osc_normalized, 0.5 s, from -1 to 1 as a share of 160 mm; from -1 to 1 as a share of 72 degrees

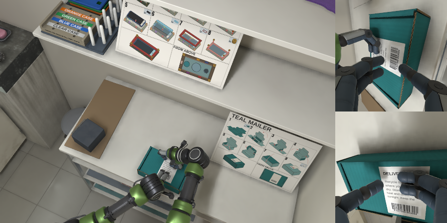R 665 -77 76, 2 28 -96, -9 -96 -28, 22, tips 0 -20 130, 12 18 130, -12 20 131. L 569 -88 108, 69 -6 -72, -71 7 -70, 24, tips 0 21 145, 12 -20 147, -12 -20 147. Base. Camera 183 -193 1407, 48 14 -87, 36 -93 5

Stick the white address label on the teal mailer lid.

[-0.004, 0.006, 0.113, 0.000, 0.000, 0.000, 0.54, 0.000, 0.000, 0.000, 0.000, 0.006, 0.000, 0.000, -0.006, 0.000, -0.167, 0.300, 0.143, 0.000, 0.000, 0.000, 0.61, 0.000, 0.000, 0.000, 0.000, 0.000, 0.000, 0.000, 0.000, 0.000, 0.000, 0.000, 0.000]
